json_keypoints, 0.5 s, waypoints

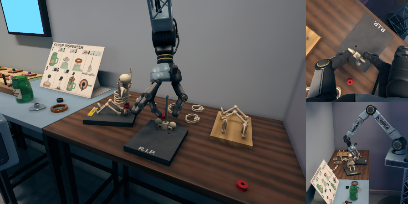R 629 -71 94, -26 -31 -91, -79 61 2, 37, tips 0 -32 175, 30 117 164, 0 28 177, -30 119 161. Camera 135 -423 380, 70 60 -38, 66 -75 3
{"arm": {"points": [660.9, -33.4, 203.2, 651.8, -88.0, 93.0, 607.2, -53.3, 94.0], "thumb": [0.0, -31.6, 175.4], "index": [30.3, 116.5, 164.1], "middle": [0.0, 28.2, 177.5], "ring": [-30.3, 119.1, 161.3]}}

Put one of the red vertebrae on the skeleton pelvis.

{"arm": {"points": [633.3, -158.7, 247.0, 622.1, -201.1, 131.7, 587.1, -155.7, 132.7], "thumb": [0.0, -32.0, 175.5], "index": [30.3, 124.4, 156.8], "middle": [0.0, 29.3, 178.5], "ring": [-30.3, 124.3, 157.0]}}
